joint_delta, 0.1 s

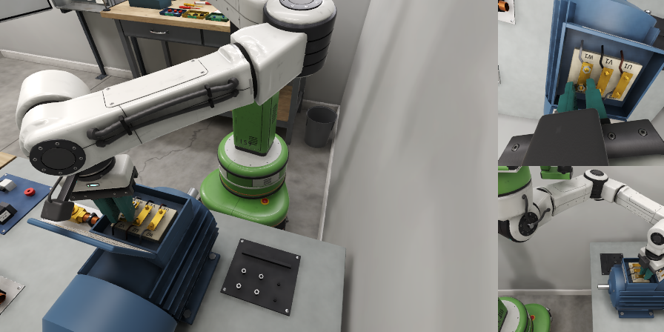R joints -62 83 99 101 -81 -83 110, 767 78 260, 0 0 -100, -50 86 0, 18. Torso joints 562. Base. Camera 928 402 664, -64 -27 -71, -39 92 0

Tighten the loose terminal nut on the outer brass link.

R499501497503499497479507
